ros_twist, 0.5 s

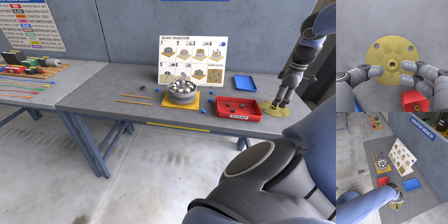R 191 -896 41, 1 0 -100, -25 97 0, 32, tips 0 -28 159, 15 27 160, -15 26 160. Base. Head -43 39. Camera 113 -67 483, 57 -53 -63, -68 -73 0

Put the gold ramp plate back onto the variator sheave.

twist: {linear: {x: -0.001, y: -0.001, z: -0.005}, angular: {x: 0.00, y: 0.00, z: 0.01}}
gripper: {position: 0.032}
thumb: {thumb_x: 0.000, thumb_y: 0.000, thumb_z: 0.000}
index: {index_x: 0.000, index_y: 0.000, index_z: 0.000}
middle: {middle_x: 0.000, middle_y: 0.000, middle_z: 0.000}
cmd_vel: {linear: {x: 0.000, y: 0.000}, angular: {z: 0.000}}
head: {pan: 0.00, tilt: 0.00}
